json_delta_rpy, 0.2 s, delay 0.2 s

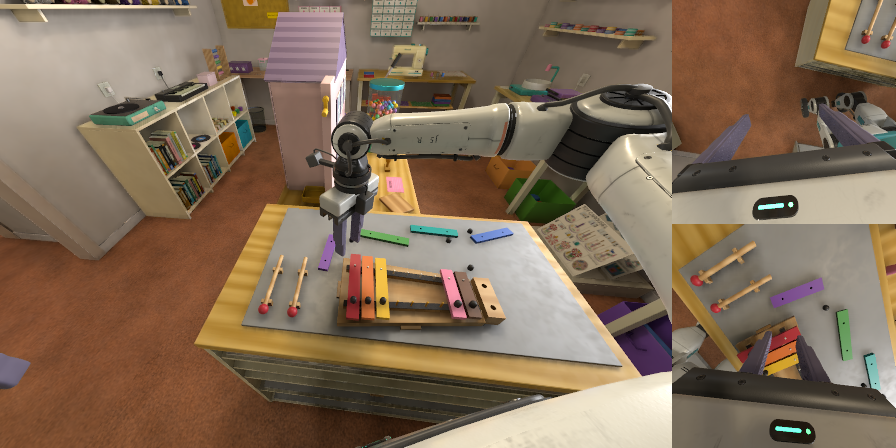R 486 -133 131, -1 0 -100, 57 -82 0, 46. L 293 372 259, 0 0 -100, 0 -100 0, 128. Base. Head -14 44. Camera 150 -20 537, 70 -17 -69, -24 -97 0

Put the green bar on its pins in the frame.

{"right": {"position": {"x": 23.8, "y": -38.6, "z": -4.8}, "rotation": {"roll": 0.1, "pitch": -0.1, "yaw": 5.8}}}
